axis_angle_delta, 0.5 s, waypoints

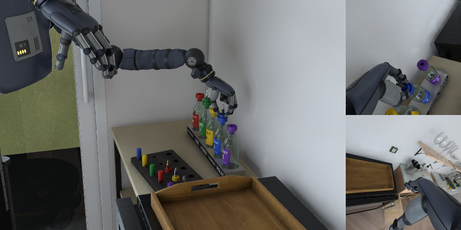R 452 -259 566, 0 0 -100, 100 0 0, 96, tips 15 -12 123, 21 106 124, 4 106 125, -13 107 122, -28 104 102. L 537 505 204, 2 0 -100, -98 -17 -2, 15, tips 14 -31 124, 23 -60 125, 7 -62 125, -11 -43 56, -22 -42 51. Base. Camera 939 -1048 819, -33 87 -36, 93 36 0

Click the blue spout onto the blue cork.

right position: 0.4 0.4 0.0; rotation: -0.67 0.74 -0.01 0.2
left position: 0.0 0.1 -0.4; rotation: 0.09 0.99 0.05 0.5; gripper: 0.0; thumb: 0.5 -2.9 -1.1; index: -0.3 1.5 -0.6; middle: -0.1 1.4 -0.6; ring: 0.0 0.0 0.0; little: 0.1 0.1 0.1
base: 0.0 0.0 0.0
